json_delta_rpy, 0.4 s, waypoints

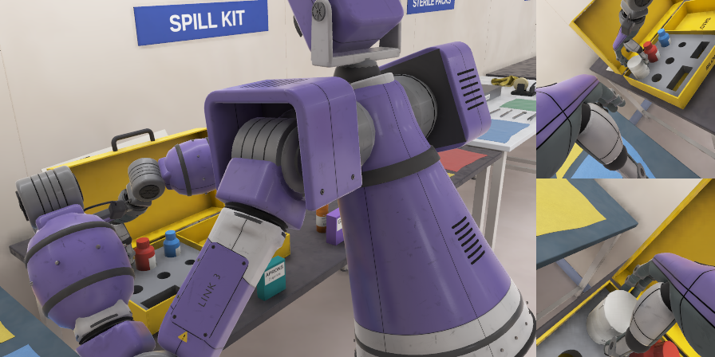R 592 156 99, 0 1 -100, 96 30 1, 69, tips 15 4 124, 24 88 125, 7 89 125, -10 40 66. L 356 340 213, 0 0 -100, -91 42 0, 96, tips 15 12 123, 21 -106 124, 4 -106 125, -13 -107 122. Base. Camera -368 647 649, 65 -68 -35, -73 -68 -4

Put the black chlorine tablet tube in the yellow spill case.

{"right": {"position": {"x": -3.3, "y": -1.0, "z": 33.2}, "grip": 0.70, "thumb": {"thumb_x": -0.1, "thumb_y": 1.6, "thumb_z": 0.0}, "index": {"index_x": 0.0, "index_y": -1.4, "index_z": 0.0}, "middle": {"middle_x": 0.0, "middle_y": -1.4, "middle_z": 0.0}, "ring": {"ring_x": 0.0, "ring_y": 0.4, "ring_z": -0.2}}, "left": {"position": {"x": -0.1, "y": -0.1, "z": 0.2}}}
